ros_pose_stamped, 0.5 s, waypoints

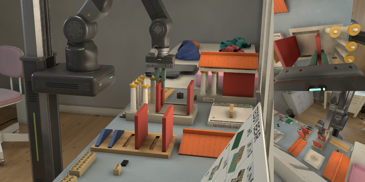R 433 -84 134, 0 0 -100, -100 0 0, 11. Base. Camera 757 -1552 521, -27 93 -27, 96 27 -1
pose: {position: {x: 0.4325, y: -0.0840, z: 0.1336}, orientation: {x: -0.708, y: 0.706, z: 0.000, w: 0.003}}
gripper: {position: 0.0114}
base: {forward: 0.0000, left: 0.0000, turn_left: 0.000}

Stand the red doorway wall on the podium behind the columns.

pose: {position: {x: 0.4322, y: -0.0839, z: 0.1304}, orientation: {x: -0.708, y: 0.706, z: 0.000, w: 0.003}}
gripper: {position: 0.0234}
